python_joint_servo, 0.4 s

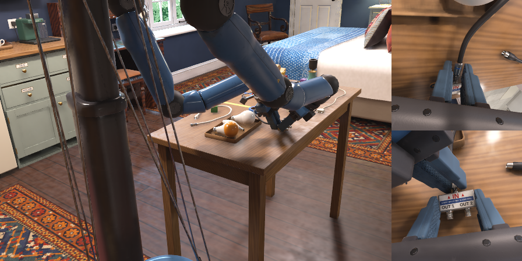R joints -12 40 46 40 -93 82, 598 35 32, -22 60 -77, 94 33 -1, 54. L joints -17 13 95 -3 -83 -56, 582 72 25, 41 -7 -91, 88 30 37, 18. Torso joints 628. Base. Camera -383 -887 559, 49 78 -38, 84 -55 -5
right.servo_j([-0.202, 0.703, 0.809, 0.690, -1.615, 1.432])
right.gripper.move(0.054)
left.servo_j([-0.302, 0.221, 1.660, -0.053, -1.451, -0.980])
left.gripper.move(0.018)
torso.move(0.628)
base.move(0.000, 0.000, 0.000)

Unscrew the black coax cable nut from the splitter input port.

right.servo_j([-0.201, 0.707, 0.799, 0.691, -1.612, 1.429])
right.gripper.move(0.044)
left.servo_j([-0.309, 0.211, 1.666, -0.071, -1.429, -0.976])
left.gripper.move(0.000)
